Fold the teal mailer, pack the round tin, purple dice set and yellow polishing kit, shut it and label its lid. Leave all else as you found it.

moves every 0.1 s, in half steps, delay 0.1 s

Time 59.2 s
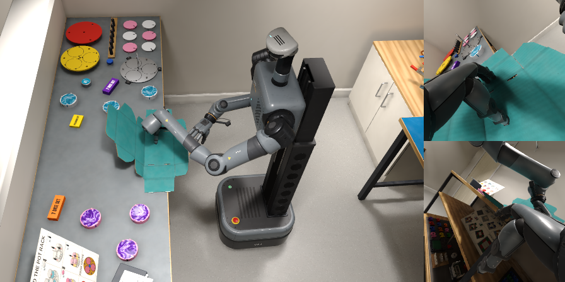C552 R504898559464580452452440436096t517481619i530613620m506613621r482611619e614859623 L453882561498600502512502401091t516508623i528401624m506400624r483400621e526838486

R472446504505498497500r500504498e476510513
R465450502505498497500
R456458502505498497500r499506497 Lm500498501
R449468500505500495500 Lt501497501i500501500m500498500
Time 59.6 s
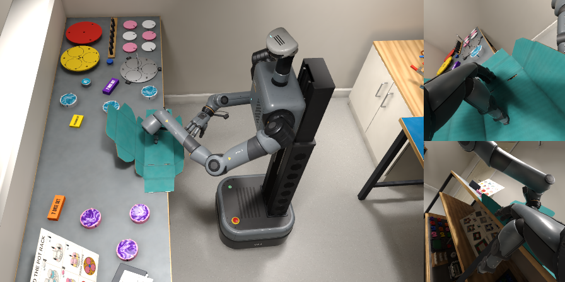C552 R501886559467583455451444433096t517481619i530613620m506613621r482610619e610861624 L453882561498600503512503401090t517507624i528400625m506400625r483400621e527838486

R441480498505500495500r499507497e434524511 Lt500493502i500503501m500500499
R436492501505498497500r499508497e426520524 Lt500489502i500505501m500502500
R435506505505498497500r499509496e428516516 Lt500488502i500505501
R441518504505500495500r499509496 Lt501489502
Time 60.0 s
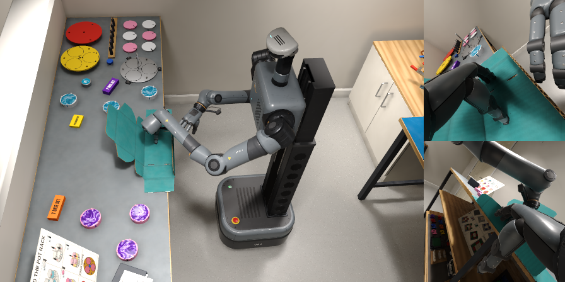C552 R489881559470586458451449430096t517481619i530613620m506613621r482611618e593866626 L453882561498600501512501401089t516507624i528402626m506400624r483400621e526838486

R456528504 Lt501491502i500503500
R472528504 Lt501493501i500502500
Rr500501500 Lt501495501i500501500m500501501
R495510503r500500501 Lt502496501i500500501
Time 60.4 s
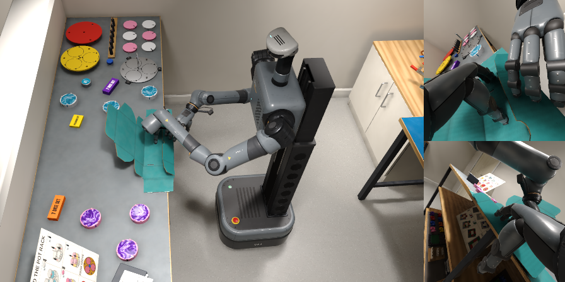C552 R483884559470586459451450429096t517481619i530613620m506613621r481618615e588867627 L453882561498600501512501401089t515507623i528402625m506400624r483400621e526838486

R512496501499502496500r500499502 Lt502497501i500499500
R535490500497502497500r500497502
R556492499496502501500r501495502 Lt502497501
R564504501493504502500r501495502 Lm500500501
